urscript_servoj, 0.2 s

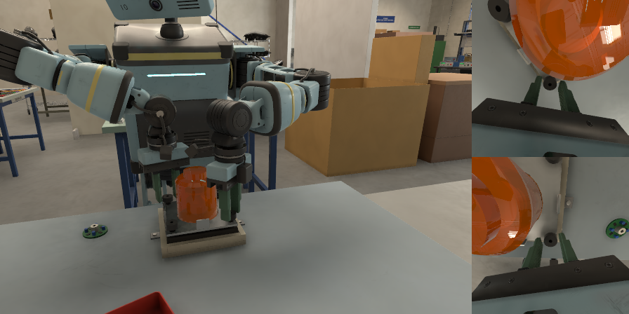R joints 124 22 -115 114 95 -67 74, 398 -69 75, 0 0 -100, 25 -97 0, 33. L joints 105 18 -93 82 -94 85 -69, 527 59 74, 0 0 -100, -71 70 -1, 34. Torso joints 459. Base. Camera 1128 -97 404, -91 26 -31, 28 96 -1
servoj([2.1633, 0.3821, -2.0124, 1.9824, 1.6511, -1.1622, 1.2838]) # right
rq_move(178) # right
servoj([1.8346, 0.3079, -1.6151, 1.4391, -1.6425, 1.4858, -1.2100]) # left
rq_move(177) # left
set_torso([0.459])
set_base([0.000, 0.000, 0.0000])

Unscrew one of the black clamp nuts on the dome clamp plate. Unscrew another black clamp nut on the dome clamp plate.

servoj([2.1868, 0.3749, -2.0328, 1.9800, 1.6756, -1.1412, 1.7799]) # right
servoj([1.8431, 0.3088, -1.6203, 1.4404, -1.6340, 1.4832, -1.7158]) # left
set_torso([0.458])
set_base([0.000, 0.000, 0.0002])
